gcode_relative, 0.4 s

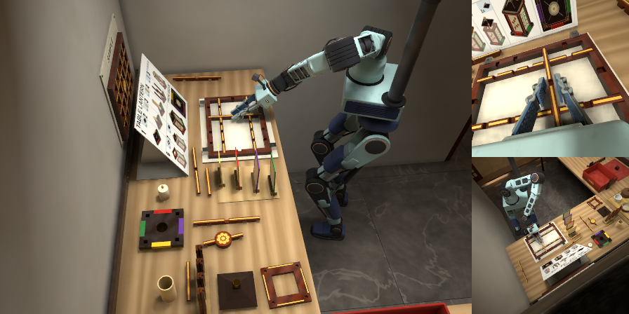R 511 196 32, 72 27 -64, 34 -94 -1, 24. Base. Camera 203 1422 1173, 16 -65 -74, -97 -24 0

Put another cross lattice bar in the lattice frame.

G91 G1 X-0.1 Y-0.1 Z8.1 A0.0 B0.0 C0.0 S30.4
